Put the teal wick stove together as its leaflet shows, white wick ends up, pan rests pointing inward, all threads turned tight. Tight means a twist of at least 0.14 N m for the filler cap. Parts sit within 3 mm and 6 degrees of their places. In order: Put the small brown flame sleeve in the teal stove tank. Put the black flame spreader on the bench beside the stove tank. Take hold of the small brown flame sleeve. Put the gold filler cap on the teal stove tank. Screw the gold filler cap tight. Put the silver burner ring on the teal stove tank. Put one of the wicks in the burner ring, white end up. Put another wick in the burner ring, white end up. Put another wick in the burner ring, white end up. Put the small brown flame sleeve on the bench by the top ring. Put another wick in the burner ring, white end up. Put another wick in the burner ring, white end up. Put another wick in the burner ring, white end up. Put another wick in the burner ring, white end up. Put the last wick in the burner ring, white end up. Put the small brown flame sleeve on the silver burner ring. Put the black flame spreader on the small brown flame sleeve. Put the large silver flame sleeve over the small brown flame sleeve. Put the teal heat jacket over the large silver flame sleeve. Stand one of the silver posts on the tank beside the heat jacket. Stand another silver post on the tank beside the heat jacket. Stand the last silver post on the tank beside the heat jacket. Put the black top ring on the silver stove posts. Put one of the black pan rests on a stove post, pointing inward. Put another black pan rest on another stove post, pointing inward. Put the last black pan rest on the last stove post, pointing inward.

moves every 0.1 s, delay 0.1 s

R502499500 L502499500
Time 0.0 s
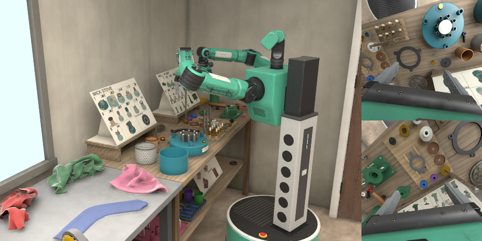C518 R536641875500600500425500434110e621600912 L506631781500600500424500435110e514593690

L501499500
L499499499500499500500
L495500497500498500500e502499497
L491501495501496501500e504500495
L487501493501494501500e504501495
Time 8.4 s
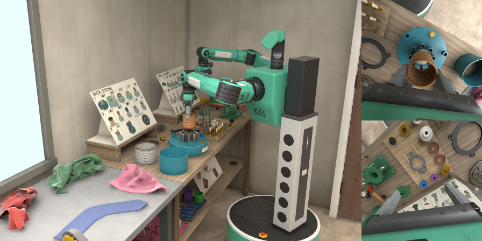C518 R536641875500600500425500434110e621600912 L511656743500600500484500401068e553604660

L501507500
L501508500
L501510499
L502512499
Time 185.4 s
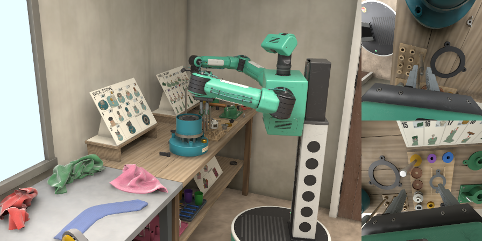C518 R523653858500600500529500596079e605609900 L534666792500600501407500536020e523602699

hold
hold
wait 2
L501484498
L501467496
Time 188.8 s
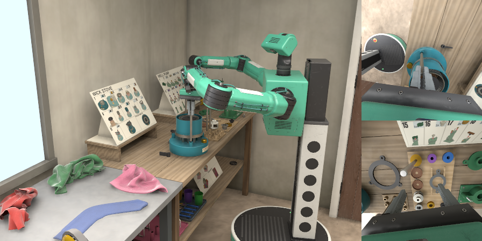C518 R523652858500600500530500596079e605609900 L513646720500600500407500536007e539600631

L501501499
L501502499
L501504499
L501506499
L501509499
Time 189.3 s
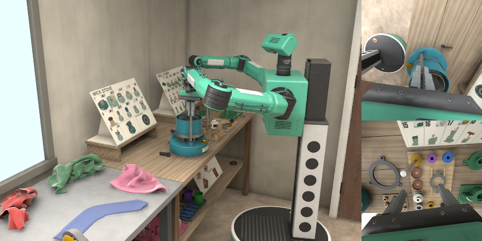C518 R523652858500600500529500596079e605609900 L513647720501600500407500536007e538601631

L501512499
L501511499
L501508500
hold
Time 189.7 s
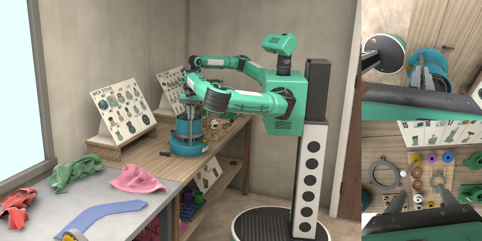C518 R523653858500600500529500596079e605609900 L513652720501600500407500536007e538603631

hold
hold
L501499499500500500500
R501498498500500500496 L501500499500500500511
R504493491
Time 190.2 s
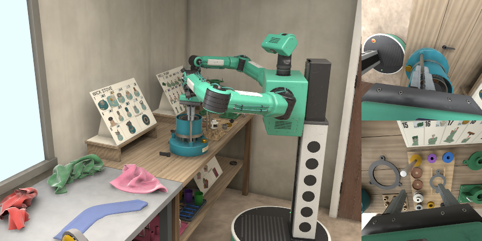C518 R523653858500600500530500596079e605609900 L513653720500600500407500536007e538604631

R506489481500500500488 L500497499
R510491467 L499485497e501492502
R513497456500500500488 L497473495e503486501
R515502451 L491470488
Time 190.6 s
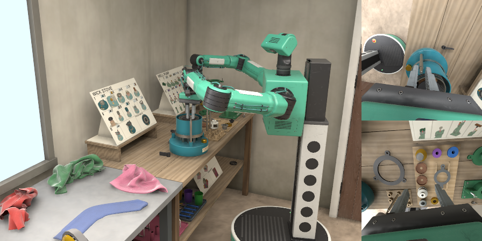C518 R526650847500600500530500596054e603607899 L512649719500600500407501536018e538602631

R516505450500500500489 L483474480
R515507449 L473482471
R515509449500500499489e475494486 L466489464
R515510450e473492483 L464496461
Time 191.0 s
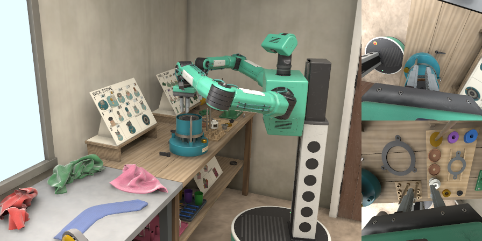C518 R533653826500600500530500595031e595606896 L503640709501600500407501536018e541600627

R515510451500500500492 L464500461
R514510457 L464503461e505505492
R512509465 L464505462e504503494
R507505481 L468505467
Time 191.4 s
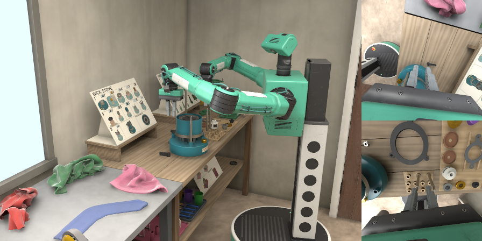C518 R539657806500600501530499595022e584603888 L487640692501600500407501536018e545602622

R503501494 L474505473
L486503485
L496500496
hold
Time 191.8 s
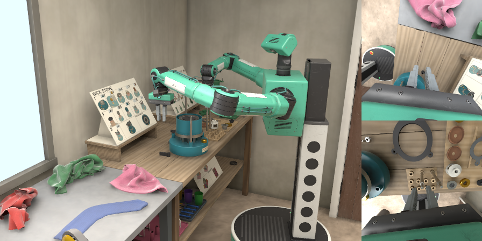C518 R540658803500600501530499595022e581602886 L477642682501600500407501536018e545604621

L502499501500500501500
hold
L501499500
hold
hold
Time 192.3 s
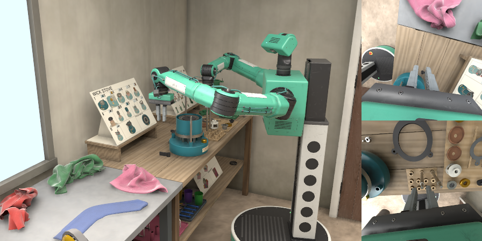C518 R540658803500600501530499595022e581602886 L477642682500600500407500536018e545604621

R501500501 L502499501
R500500501 L502498502
hold
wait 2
R502506500
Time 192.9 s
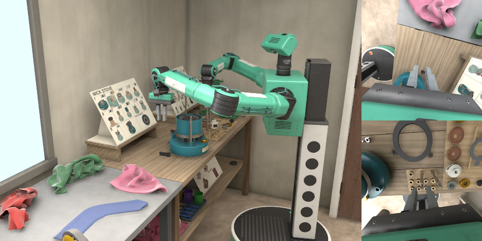C518 R539658803500600501530499595022e581603886 L477642683500600500407500536018e545604621

R503513500
R502517501499500500500
R501516501
R501509501
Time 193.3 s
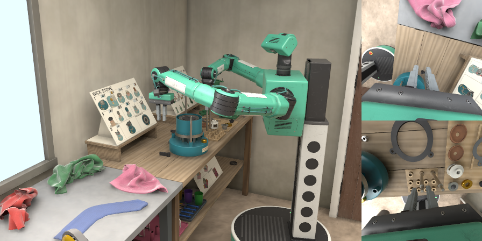C518 R540663803500600500530500595022e581605886 L477642683500600500407500536018e545604621

R502503500
hold
hold
R501499500500500501478
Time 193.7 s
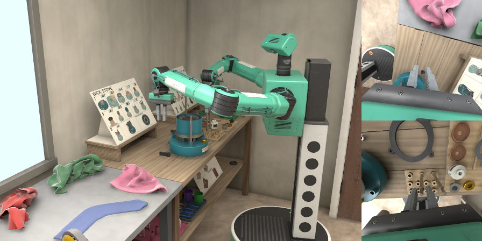C518 R540666803500600500530500595022e581607886 L477642683500600500407500536018e545604621

hold
hold
hold
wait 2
R500486500
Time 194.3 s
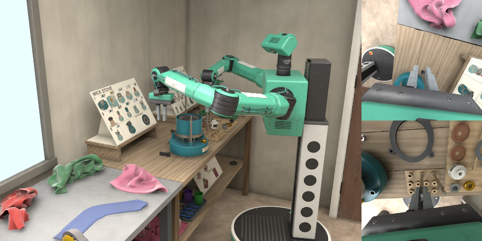C518 R540666803500600500530500595007e581607886 L477642683500600500407500536018e545604621

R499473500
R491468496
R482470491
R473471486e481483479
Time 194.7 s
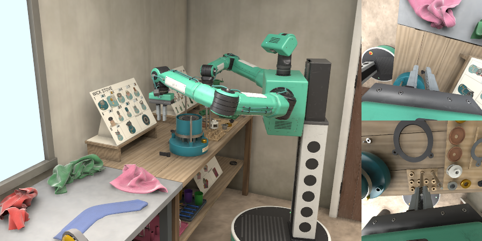C518 R538657802500600500530500595007e580603885 L478642683500600500407500536018e545604621

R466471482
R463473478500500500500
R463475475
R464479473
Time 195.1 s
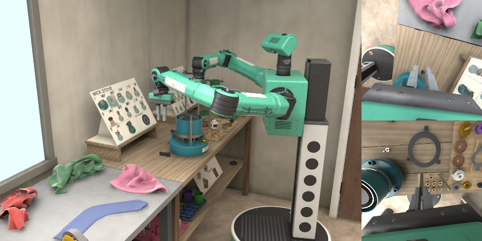C518 R524645795500600500530500595007e571596875 L477642683500600500407500536018e545604621

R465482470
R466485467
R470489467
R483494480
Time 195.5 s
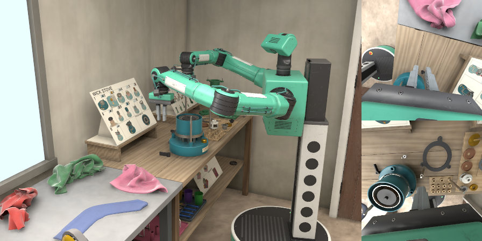C518 R508637781501600500530500596000e560592858 L477642683500600500407500536018e545604621

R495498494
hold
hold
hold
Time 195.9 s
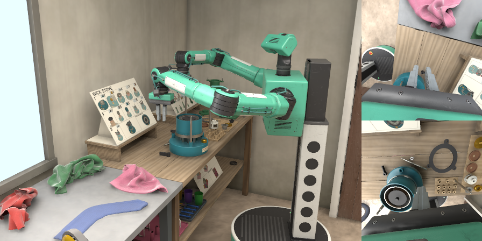C518 R503635776500600500530500595000e556591852 L477642683500600500407500536018e545604621

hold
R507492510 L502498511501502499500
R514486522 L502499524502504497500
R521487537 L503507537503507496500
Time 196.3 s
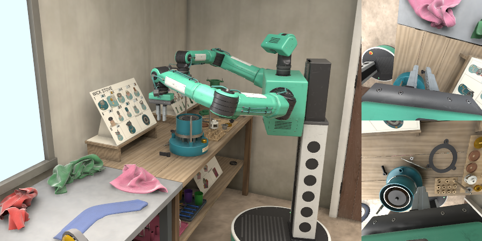C518 R504634777500600500530500596000e557591853 L477642684501600501407500537018e544604622

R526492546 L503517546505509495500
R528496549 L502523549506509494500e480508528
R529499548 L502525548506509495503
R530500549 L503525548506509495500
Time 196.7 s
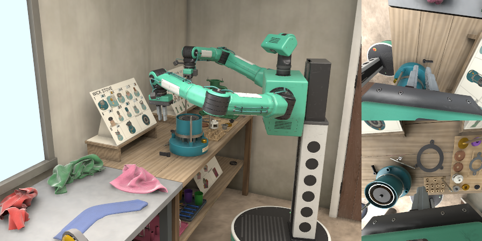C518 R514631795499600500530500595000e568591869 L478649702509599507413504548018e537606632

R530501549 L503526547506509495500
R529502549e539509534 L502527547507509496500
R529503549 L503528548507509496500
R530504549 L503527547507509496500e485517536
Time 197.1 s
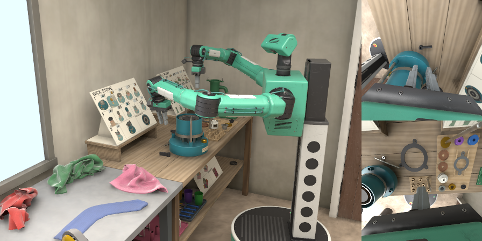C518 R526632817499600500530501595000e585596886 L478661723518597514421506561021e529613645

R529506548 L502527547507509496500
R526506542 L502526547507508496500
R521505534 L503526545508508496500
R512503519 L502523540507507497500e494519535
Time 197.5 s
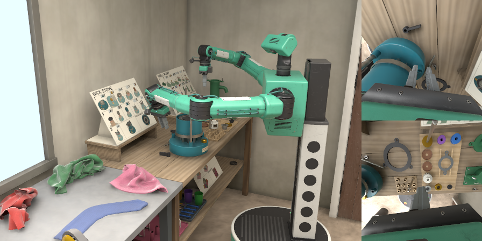C518 R538634838499600499530501596000e604603899 L479673745527594521430504571021e523622660

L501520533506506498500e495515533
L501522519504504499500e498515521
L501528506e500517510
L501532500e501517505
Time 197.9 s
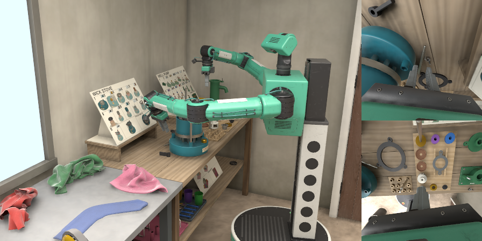C518 R541635843500600500530501596000e609605901 L479683759533591526437501578021e521629673

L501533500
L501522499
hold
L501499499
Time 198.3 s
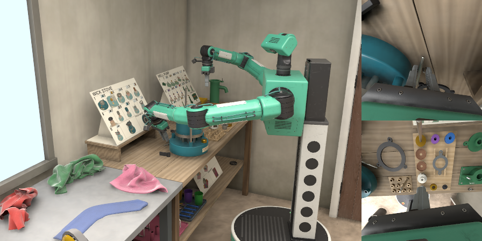C518 R541635843500600500530500595000e609605901 L479696760533591526437500578021e521636674

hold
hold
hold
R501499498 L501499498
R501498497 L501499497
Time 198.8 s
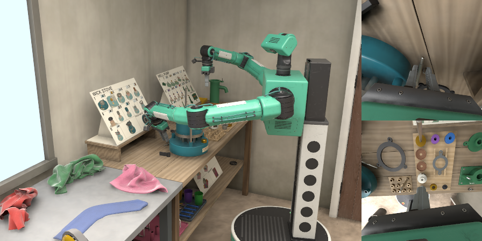C518 R541635843500600500530500595000e609605901 L479696760533591527437500577021e521636674

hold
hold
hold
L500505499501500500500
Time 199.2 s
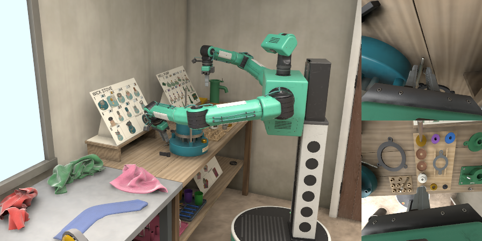C518 R541635842500600500530500596000e609604901 L479696759533591527437500577021e521636674

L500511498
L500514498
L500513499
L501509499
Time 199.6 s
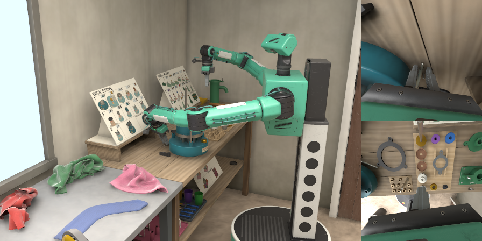C518 R541635842500600500530500595000e609604901 L478701759533590527437500577021e521638674

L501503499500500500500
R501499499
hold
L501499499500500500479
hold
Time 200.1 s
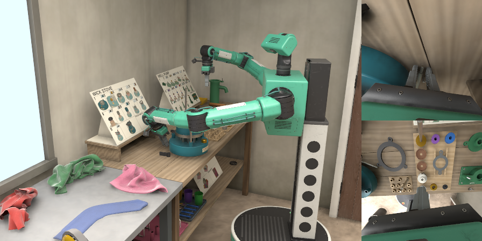C518 R541635842500600500530500596000e609604901 L478703759533590527437500577021e522640675

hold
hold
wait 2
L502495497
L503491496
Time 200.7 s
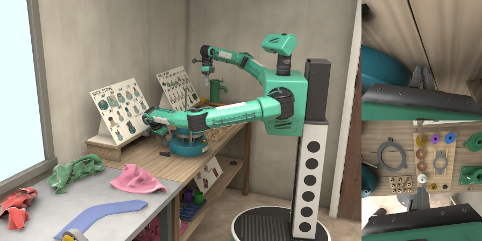C518 R541635842500600500530500595000e609604901 L479703759533590527437500578007e522640675

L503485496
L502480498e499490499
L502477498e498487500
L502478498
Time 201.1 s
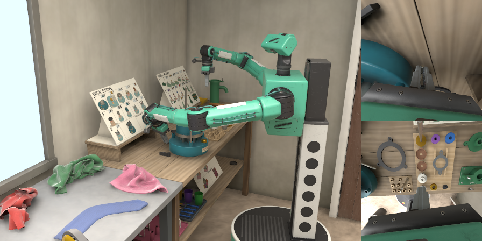C518 R541635842500600500530500596000e609604901 L479697758533590527437500578007e521637672

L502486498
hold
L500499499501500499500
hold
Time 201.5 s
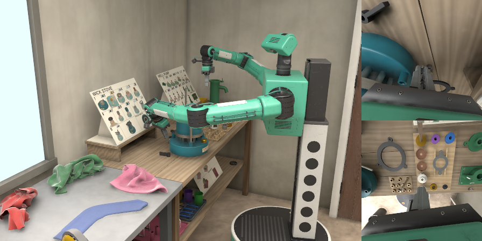C518 R541635842500600500530500596000e609604901 L480691757533590527437500578007e521634671

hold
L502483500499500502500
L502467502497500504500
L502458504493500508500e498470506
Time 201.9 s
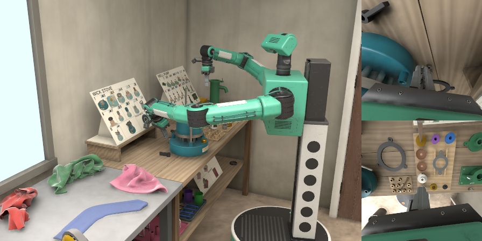C518 R541635842500600500530500596000e609604901 L479689758533591527437500578007e521633671

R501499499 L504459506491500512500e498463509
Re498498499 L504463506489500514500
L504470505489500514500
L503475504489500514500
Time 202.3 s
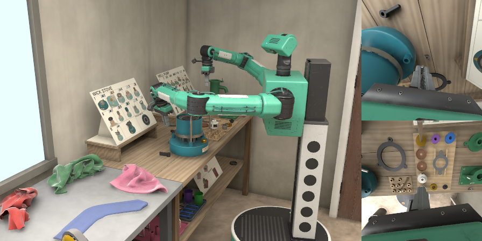C518 R541635842500600500530500595000e609604901 L480672760517597514437500577007e521618673

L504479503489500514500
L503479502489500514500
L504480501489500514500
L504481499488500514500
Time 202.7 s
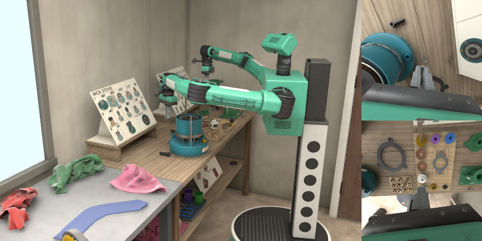C518 R541635842500600500530500596000e609604901 L482663762496600497437500578007e522606678

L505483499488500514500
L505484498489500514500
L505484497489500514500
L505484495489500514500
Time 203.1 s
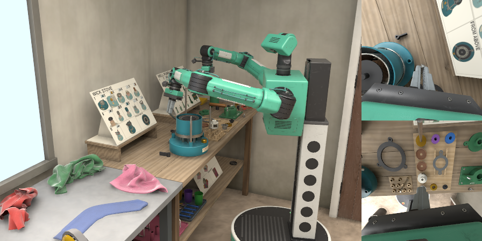C518 R541635842500600500530500596000e609604901 L483656762475595480437500578007e524596684

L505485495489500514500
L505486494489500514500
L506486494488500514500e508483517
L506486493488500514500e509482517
